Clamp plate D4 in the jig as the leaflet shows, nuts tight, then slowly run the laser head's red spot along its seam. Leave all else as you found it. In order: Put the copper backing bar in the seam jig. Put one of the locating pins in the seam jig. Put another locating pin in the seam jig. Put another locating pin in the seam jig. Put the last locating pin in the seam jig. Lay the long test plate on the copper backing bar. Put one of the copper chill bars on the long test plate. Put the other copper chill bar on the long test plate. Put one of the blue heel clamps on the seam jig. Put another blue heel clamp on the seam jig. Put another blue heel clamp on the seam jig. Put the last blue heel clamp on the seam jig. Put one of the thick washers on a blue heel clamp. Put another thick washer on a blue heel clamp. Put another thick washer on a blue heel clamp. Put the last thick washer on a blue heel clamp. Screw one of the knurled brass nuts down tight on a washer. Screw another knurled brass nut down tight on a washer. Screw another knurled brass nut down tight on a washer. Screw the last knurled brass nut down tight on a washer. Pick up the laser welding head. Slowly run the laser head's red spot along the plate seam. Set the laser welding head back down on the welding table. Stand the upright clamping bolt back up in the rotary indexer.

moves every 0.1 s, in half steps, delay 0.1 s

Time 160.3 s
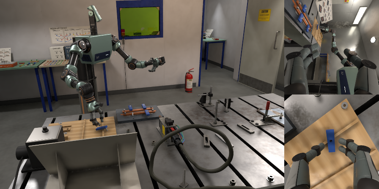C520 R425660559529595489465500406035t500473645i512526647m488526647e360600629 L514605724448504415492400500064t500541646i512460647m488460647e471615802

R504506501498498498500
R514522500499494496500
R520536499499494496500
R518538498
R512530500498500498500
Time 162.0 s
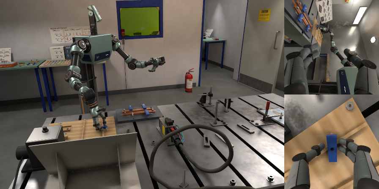C520 R429669558532594489468500405035t500473645i512526647m488526647e367602631 L514605724448504415492400500064t500541646i512460647m488460647e471615802

Rt500504500i500495500m500495500
Rt500506500i500495500m500495500
Rt500506500i500495500m500495500
Ri500495500m500495500
Rt500501500i500499500m500499500
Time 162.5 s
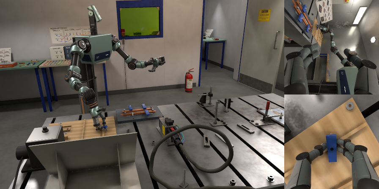C520 R429669558532594489468500405022t500481646i512519647m488519647e367602631 L514605724448504415492400500064t500541646i512460647m488460647e471615802

Rt500509496i500493497m500493497
Rt500518491i500486494m500486494
Rt500525488i500480492m500480492
Rt500523489i500481493m500481493
hold
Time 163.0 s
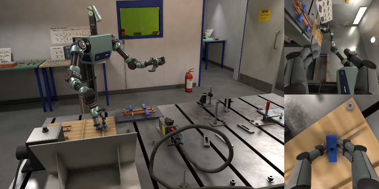C520 R429669558532594489468500405018t500483645i512518646m488518646e367602631 L514605724448504415492400500064t500541646i512460647m488460647e471615802

hold
hold
hold
R497494504
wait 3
R491470505
